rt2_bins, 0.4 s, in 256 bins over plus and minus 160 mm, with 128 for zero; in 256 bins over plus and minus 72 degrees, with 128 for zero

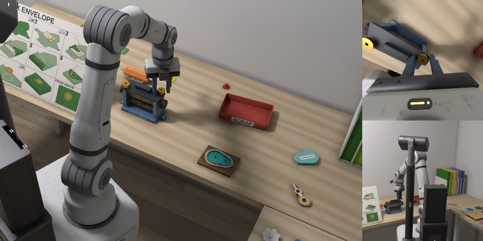R 478 179 117, 0 0 -100, 85 -52 0, 35. Base. Camera -347 -748 1205, 50 50 -70, 74 -67 6

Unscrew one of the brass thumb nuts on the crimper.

0 128 128 128 128 128 125 225 128 128 128
